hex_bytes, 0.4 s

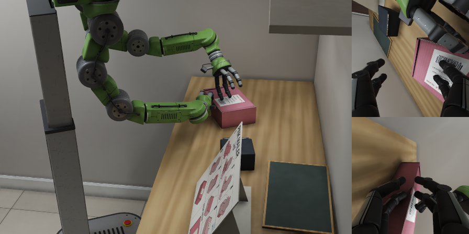R 110 991 1932, 23 31 92, 7 -95 30, 18, tips 18 -17 147, 18 17 146, -18 16 146, -18 -16 147. L 207 923 1899, 35 70 -63, -27 71 64, 115, tips 19 68 145, 18 -63 147, -18 -62 146, -18 62 146. Base. Camera 1931, -1 48 88, 100 3 0

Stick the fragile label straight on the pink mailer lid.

7FD7FF803800800800DC780080080080080080080080080080080080048E8DE77A7EF72E7CC2217F37D180C800800800800800800800800800800800800
